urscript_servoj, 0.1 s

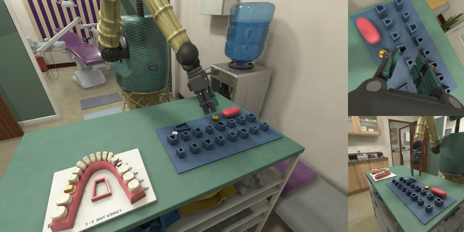R joints 146 -4 22 110 11 -11 145, 748 58 125, 36 32 -88, 67 -74 1, 42. Torso joints 603. Base. Camera 1250 -351 478, -76 36 -54, 44 90 -2
servoj([2.5555, -0.0611, 0.3758, 1.9229, 0.2007, -0.1920, 2.5227])
rq_move(159)
set_torso([0.603])
set_base([0.000, 0.000, 0.0000])

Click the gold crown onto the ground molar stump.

servoj([2.5310, -0.0504, 0.4589, 1.9576, 0.2072, -0.1006, 2.4842])
